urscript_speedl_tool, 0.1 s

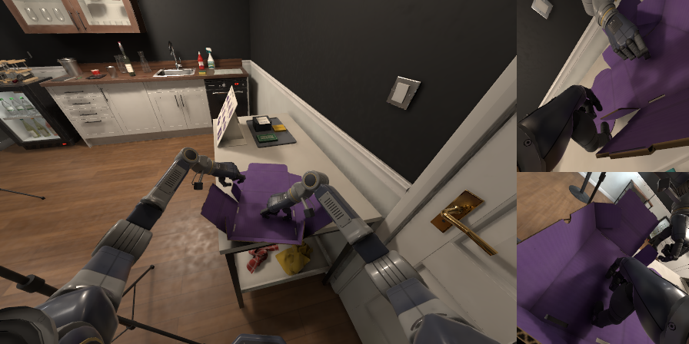R 70 592 409, -1 100 1, -100 -1 7, 32, tips 16 15 107, 16 80 109, 6 44 74, -10 41 66, -21 39 59. L -103 532 549, 19 95 25, -97 23 -13, 13, tips 17 -27 107, 17 -67 108, 6 -43 74, -10 -40 66, -22 -39 60. Base. Head 3 40. Camera 592, 0 64 77, 100 0 0

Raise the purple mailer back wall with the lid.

speedl(in_tool([0.000, 0.000, 0.000, 0.00, 0.00, 0.00]), a=5) # right
rq_move(170) # right
set_thumb([0.000, 0.000, 0.000]) # right
set_index([-0.009, 0.001, 0.012]) # right
set_middle([0.000, 0.000, 0.000]) # right
set_ring([0.000, 0.000, 0.000]) # right
set_little([0.000, 0.000, 0.000]) # right
speedl(in_tool([0.008, 0.007, 0.033, 0.00, 0.00, 0.00]), a=5) # left
rq_move(237) # left
set_thumb([0.005, -0.026, -0.001]) # left
set_index([0.005, 0.020, 0.000]) # left
set_middle([0.000, 0.000, 0.000]) # left
set_ring([0.000, 0.000, 0.000]) # left
set_little([0.000, 0.000, 0.000]) # left
set_base([0.000, 0.000, 0.00])
set_head([0.00, 0.00])
